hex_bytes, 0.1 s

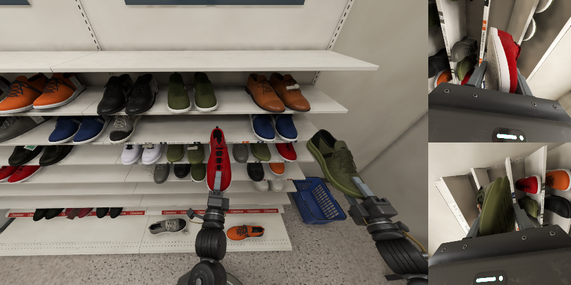R 502 469 285, 3 -4 100, 0 100 4, 54. L 17 473 317, 12 -13 98, -2 -99 -13, 52. Base. Head 0 42. Camera 1530, 0 67 74, 100 0 0

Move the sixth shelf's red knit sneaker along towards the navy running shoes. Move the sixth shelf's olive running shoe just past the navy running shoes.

87B7F380F80080080098F8008008008008008009D2800800800800800
